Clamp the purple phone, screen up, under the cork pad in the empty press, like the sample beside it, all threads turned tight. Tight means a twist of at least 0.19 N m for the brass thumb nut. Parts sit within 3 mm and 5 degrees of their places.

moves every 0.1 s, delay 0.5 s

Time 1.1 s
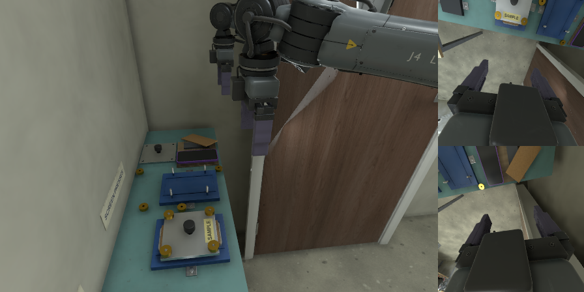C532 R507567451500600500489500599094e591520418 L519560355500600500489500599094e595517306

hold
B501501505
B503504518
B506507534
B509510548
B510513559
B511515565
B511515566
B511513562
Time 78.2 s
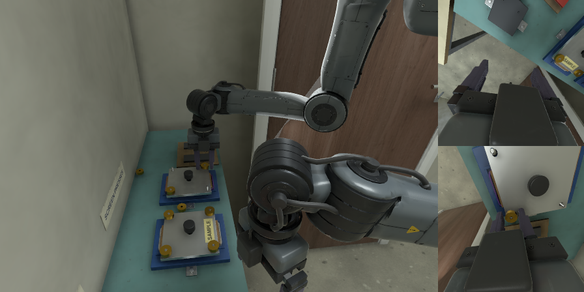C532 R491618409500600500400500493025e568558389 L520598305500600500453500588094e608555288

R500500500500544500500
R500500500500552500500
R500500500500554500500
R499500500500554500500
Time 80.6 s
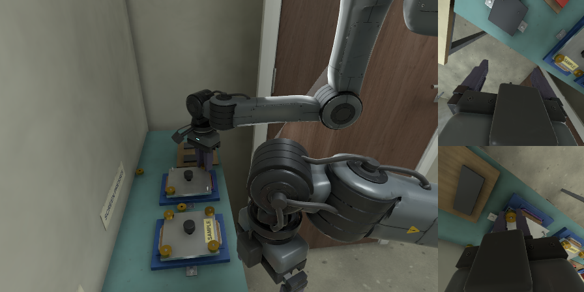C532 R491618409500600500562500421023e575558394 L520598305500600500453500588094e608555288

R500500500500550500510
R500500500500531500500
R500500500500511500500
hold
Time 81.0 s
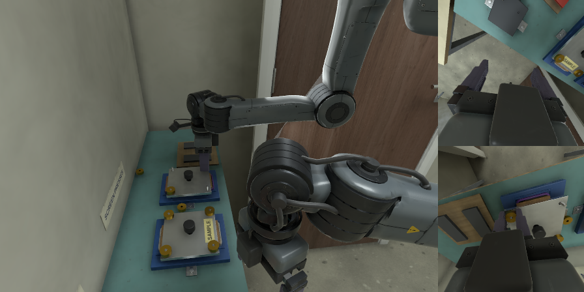C532 R491618409500600500483500401023e572558395 L520598305500600500453500588094e608555288

hold
hold
hold
hold
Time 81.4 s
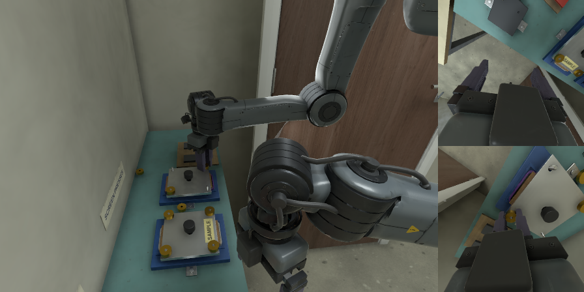C532 R491618409500600500438500421031e568558396 L520598305500600500453500588094e608555288

R500500500500476500500
R500500500500453500500
R501500500500446500500
R500500500500446500500
R500500500500446500500
R500500500500446500500
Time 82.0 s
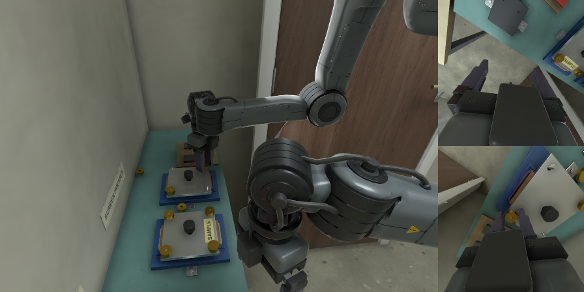C532 R490618409500600500451500413033e569558396 L520598305500600500453500588094e608555288

R500500500500446501500
R500499500499447501500
R501500500500447500500
R500500500500446500500
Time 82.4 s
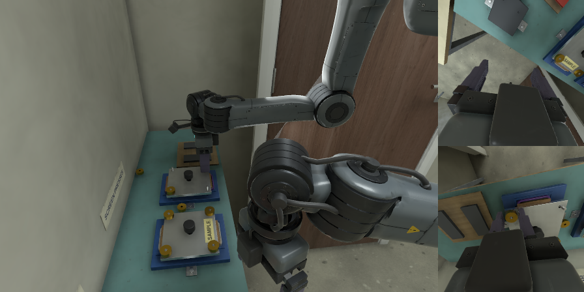C532 R490618409501600500532500405033e574558395 L520598305500600500453500588094e608555288

R500500500500446500500
R499500500500446500500
R500500500500446500500
R500500500499446500500
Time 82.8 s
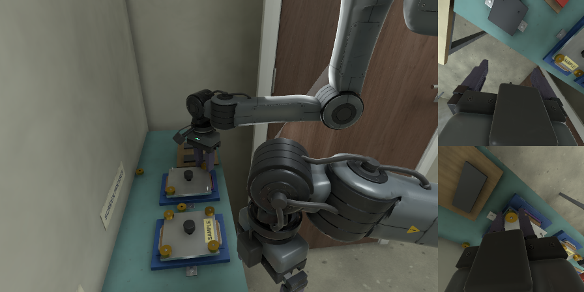C532 R491618409500600500591500460033e578558393 L520598305500600500453500588094e608555288

R500500500499446500500
R500500499500446500500
R500500500500446500500
R500500500500446500500
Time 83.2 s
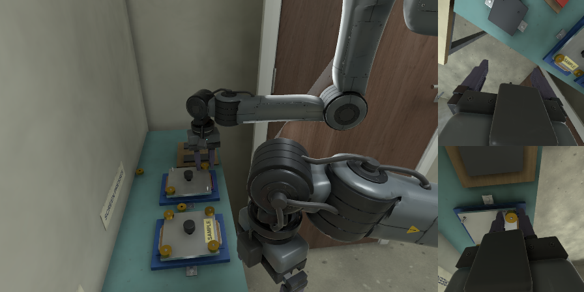C532 R491618409500600500591500541033e579558391 L520598305500600500453500588094e608555288

R499500500500446500500e491501496
R499500500500446500500
R500500500500446500500
R500500500500446500500
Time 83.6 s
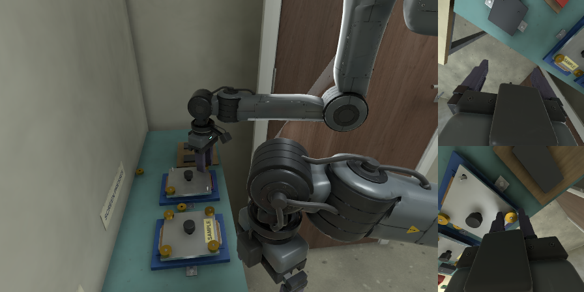C532 R491618409500600500531500595033e578558389 L520598305500600500453500588094e608555288

R500500500500446500500
R500500500500446500500
R500500500500446499500
R501500500500450499500
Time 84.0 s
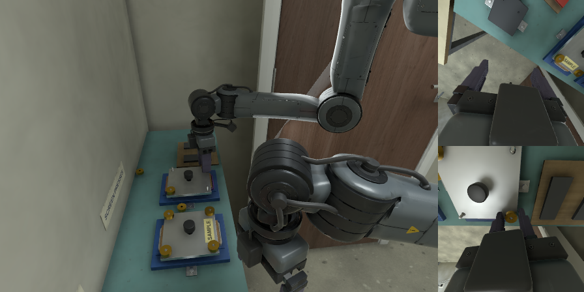C532 R490618409500600500450500586033e575559389 L520598305500600500453500588094e608555288

R500499500500470500500
R500500500500490500500
hold
R500500500500501500467
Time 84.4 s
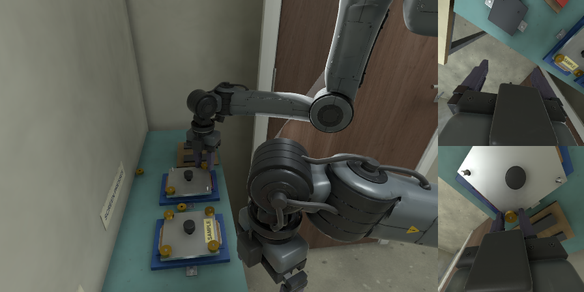C532 R491618409500600500402500521033e570559389 L520598305500600500453500588094e608555288

hold
hold
hold
hold
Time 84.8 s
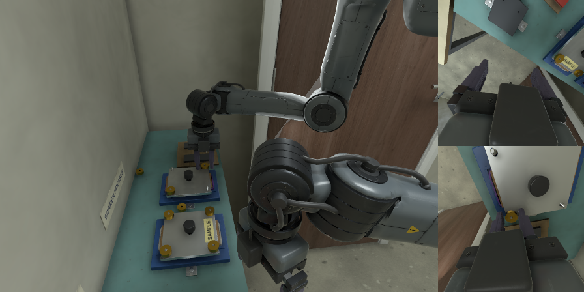C532 R491618409500600500400500493033e568558389 L520598305500600500453500588094e608555288

hold
R500500500500503500500
R500500500500521500500
R500500500500541500500
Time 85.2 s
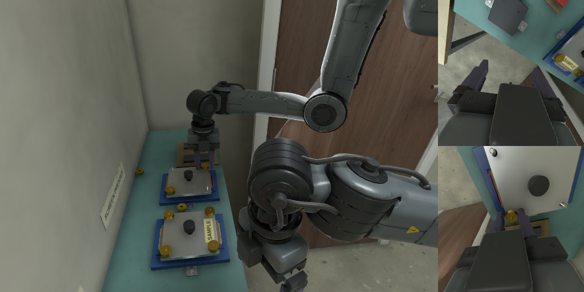C532 R491618409500600500400500494023e568558389 L520598305500600500453500588094e608555288

R500500500500549500500
R500500500500550500500
R500500500500550500500
R500500500500549500500
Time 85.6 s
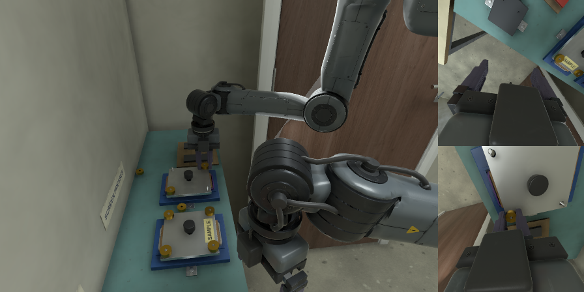C532 R491618409500600500400500508023e569558389 L520598305500600500453500588094e608555288

R499500500500549500500
R499500500500550500500
R499500500500550500500
R499500500500550500500
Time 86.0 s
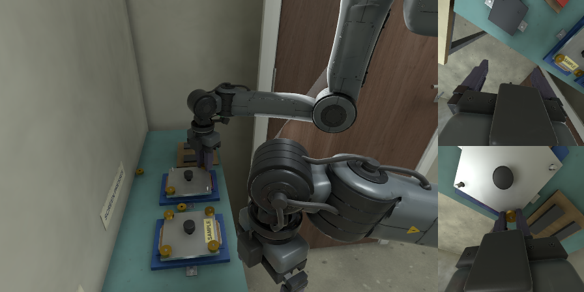C532 R491618409500600500433500575023e574559388 L520598305500600500453500588094e608555288

R499500500500550500500
R499500500500550500500
R499500500500550500500
R499500500500550500500
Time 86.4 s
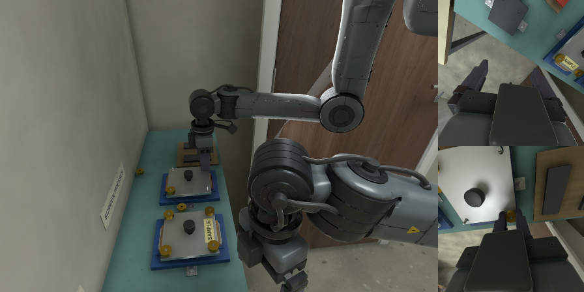C532 R491618409500600500504500600023e577559389 L520598305500600500453500588094e608555288

R499500500500549500500
R499500501500549500500
R500500501500550500500
R500500501501550500500
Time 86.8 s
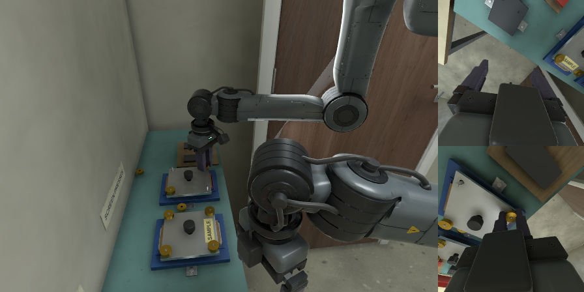C532 R491618409501600500573500569023e579558390 L520598305500600500453500588094e608555288

R500500501501550500500
R500500501500550500500
R500500500500550500500
R500500500500550500500
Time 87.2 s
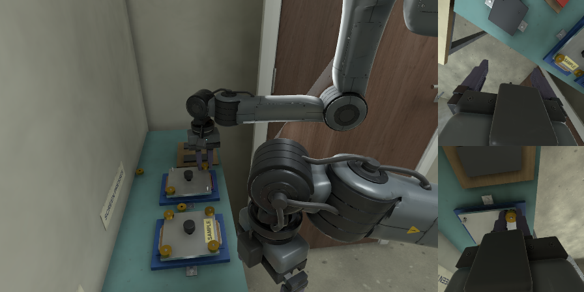C532 R491618409500600500600500499023e578559392 L520598305500600500453500588094e608555288

R500500500500549500500
R500500500500550500500e494499503
R500500500500552500500
R500500500500549500500
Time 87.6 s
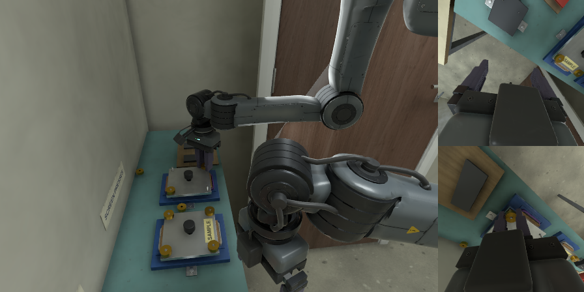C532 R491618409500600500571500429023e576559394 L520598305500600500453500588094e608555288

R499500500500531500500
hold
hold
R500500500500514499500
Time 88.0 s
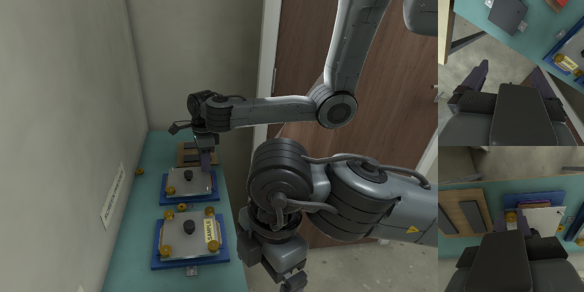C532 R491618409500600500503500400025e573558395 L520598305500600500453500588094e608555288

R500500500500526499500
R500500500500520500500
hold
hold
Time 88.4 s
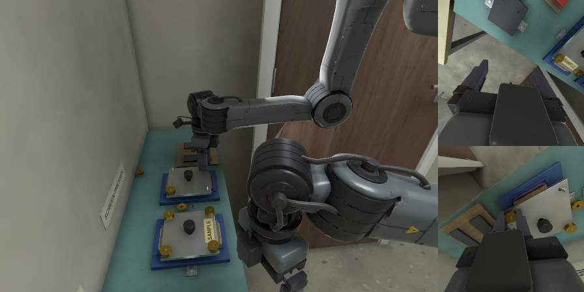C532 R491618409500600500476500403023e571558395 L520598305500600500453500588094e608555288

R500500500500502500514
hold
hold
hold
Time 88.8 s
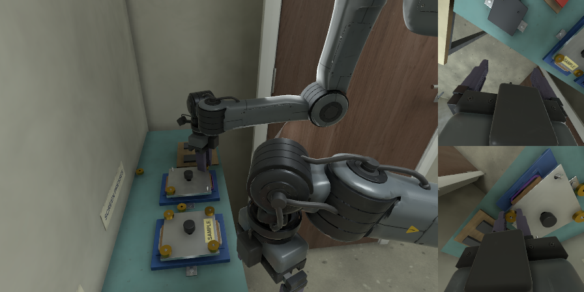C532 R490618409500600500453500412024e569558396 L520598305500600500453500588094e608555288

hold
hold
hold
hold
R500494500
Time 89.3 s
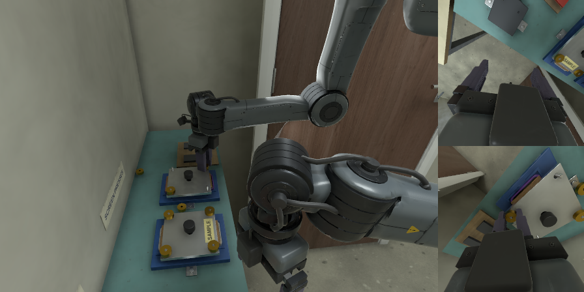C532 R491618409500600500452500412037e569558396 L520598305500600500453500588094e608555288

R500488499500498500506
R498482495500490500500
R495480488500479500500
R492487480500467500500
R491496474500458500500
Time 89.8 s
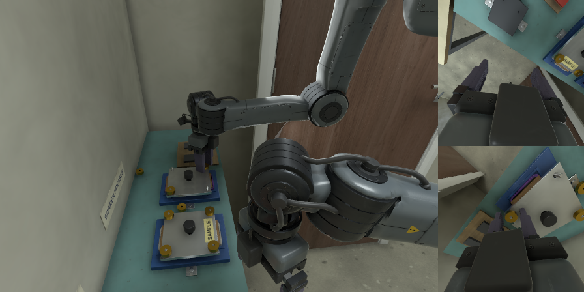C532 R491618409500600500452500412038e569558398 L520598305500600500453500588094e608555288

R490500471499454500500
R489500472499453500500
R489500473500453500500
R489500473500454500500
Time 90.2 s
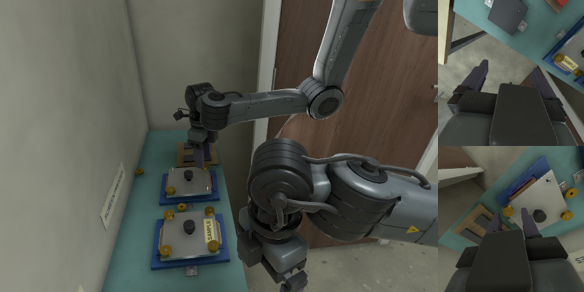C532 R489610406500600501473501404044e569557407 L520598305500600500453500588094e608555288

R490500473500454500500
R489500473499454500500
R489500473499454500500
R490500473500455500500
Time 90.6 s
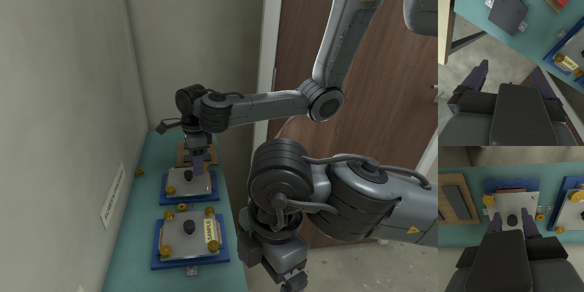C532 R484610393500600500543500410044e568558401 L520598305500600500453500588094e608555288

R492503478500463500500
R494506484499473500500
R497511491499485501500
R499516497
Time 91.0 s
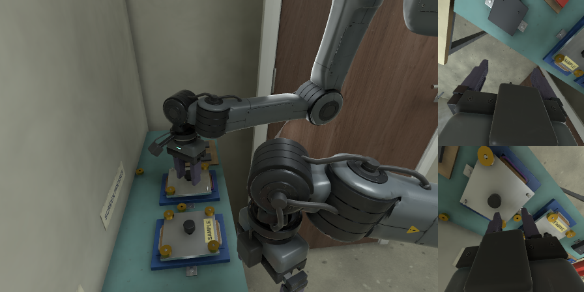C532 R480610381501600500592499460044e565558396 L520598305500600500453500588094e608555288

R500515501500500500500
R500511500
R500506500
hold
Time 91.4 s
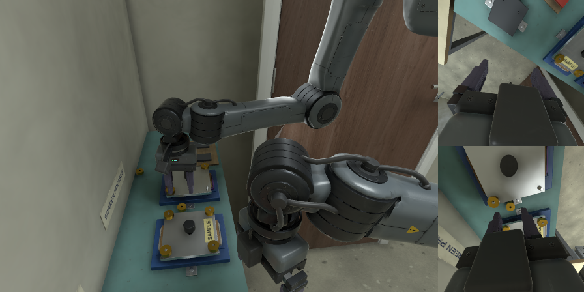C532 R476612372500600500599500510044e563558392 L520598305500600500453500588094e608555288

hold
hold
hold
R500504500500500500494
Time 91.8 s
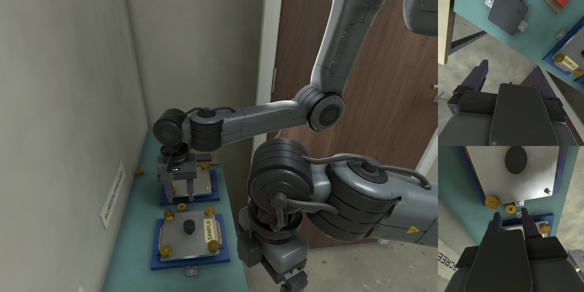C532 R476618372500600500599500512044e563558390 L520598305500600500453500588094e608555288

R499508500
R500512500
R500515500
R500513500
R500509500
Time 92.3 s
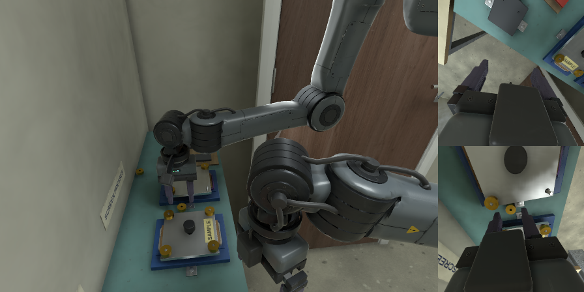C532 R476618372500600500599500511044e563558389 L520598305500600500453500588094e608555288

R500504500
hold
R500500500500500500462
hold
